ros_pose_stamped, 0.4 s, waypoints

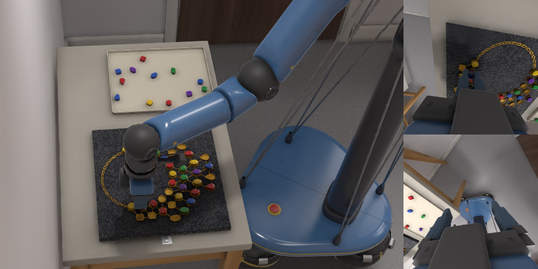R 532 11 141, 0 0 -100, 0 -100 0, 94. L 320 694 60, 0 -1 -100, 54 -84 0, 14. Base. Camera -69 1438 1387, 21 -58 -79, -90 -44 9
right_pose: {position: {x: 0.5317, y: 0.0114, z: 0.1412}, orientation: {x: -1.000, y: 0.000, z: 0.000, w: 0.000}}
right_gripper: {position: 0.0940}
left_pose: {position: {x: 0.3202, y: 0.6941, z: 0.0596}, orientation: {x: 0.959, y: 0.283, z: -0.002, w: 0.003}}
left_gripper: {position: 0.0138}
base: {forward: 0.0000, left: 0.0000, turn_left: 0.000}

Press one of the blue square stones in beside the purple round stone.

right_pose: {position: {x: 0.5317, y: 0.0110, z: 0.1412}, orientation: {x: -1.000, y: 0.000, z: 0.000, w: 0.000}}
left_pose: {position: {x: 0.3087, y: 0.7134, z: 0.0556}, orientation: {x: 0.955, y: 0.295, z: 0.001, w: -0.001}}
left_gripper: {position: 0.0000}
base: {forward: 0.0001, left: 0.0001, turn_left: 0.000}
